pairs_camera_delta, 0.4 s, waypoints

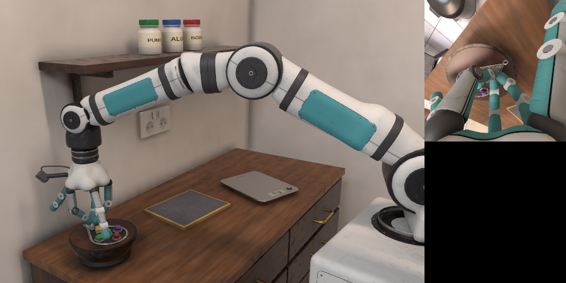R -290 186 986, 0 96 28, 65 -21 73, 0, tips 0 -6 144, 109 -35 133, 6 6 146, -7 6 145, -111 -36 131. Base. Camera 540, -1 -96 -28

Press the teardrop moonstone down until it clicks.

position x=+2 y=+14 z=+4 thumb thumb_x=+0 thumb_y=+1 thumb_z=+0 index index_x=-2 index_y=+1 index_z=+2 middle middle_x=-3 middle_y=-2 middle_z=-1 ring ring_x=+3 ring_y=-1 ring_z=-1 little little_x=+4 little_y=+1 little_z=+4 | base forward=+0 left=+0 turn_left=+0.0
